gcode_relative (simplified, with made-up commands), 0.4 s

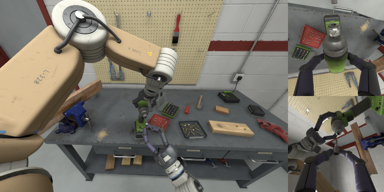R 351 152 281, 46 83 32, -36 50 -79, 11, tips 0 -13 145, 0 14 146. L 474 238 280, 25 37 -89, -57 80 17, 51, tips 0 34 146, 0 -34 147. Camera 99 42 627, 74 38 -55, 45 -89 0

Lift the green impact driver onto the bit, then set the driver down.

T1 G91 G1 X0.0 Y0.0 Z0.0 A0.0 B0.0 C0.0 S0.3
T2 G91 G1 X1.3 Y0.9 Z-1.5 A0.0 B0.0 C0.0 S35.9
